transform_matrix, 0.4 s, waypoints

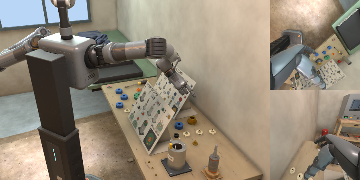R 378 -568 1113, 39 -42 -82, -73 -69 0, 71, tips 17 -13 122, 29 105 124, 6 44 75, -13 40 67. L 349 292 1224, 69 -69 -19, 15 -12 98, 71, tips 17 13 122, 29 -105 124, 6 -44 75, -13 -40 67. Base. Camera -916 -1014 1857, 75 46 -48, 52 -85 -2
right matrix: 0.565 -0.727 0.390 0.378 -0.596 -0.687 -0.417 -0.568 0.571 0.003 -0.821 1.113; gripper: 0.071; thumb: 0.017 -0.013 0.122; index: 0.029 0.105 0.124; middle: 0.006 0.044 0.075; ring: -0.013 0.040 0.067
left matrix: 0.704 0.153 0.693 0.349 0.709 -0.118 -0.695 0.292 -0.025 0.981 -0.192 1.224; gripper: 0.071; thumb: 0.017 0.013 0.122; index: 0.029 -0.105 0.124; middle: 0.006 -0.044 0.075; ring: -0.013 -0.040 0.067
base: 0.000 0.000 0.000

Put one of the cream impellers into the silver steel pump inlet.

right matrix: 0.564 -0.727 0.392 0.376 -0.595 -0.687 -0.417 -0.568 0.572 0.002 -0.820 1.114; index: 0.029 0.106 0.124
left matrix: 0.705 0.151 0.693 0.348 0.709 -0.120 -0.695 0.291 -0.022 0.981 -0.192 1.224; index: 0.029 -0.106 0.124; middle: 0.006 -0.044 0.076
base: 0.006 0.000 0.086
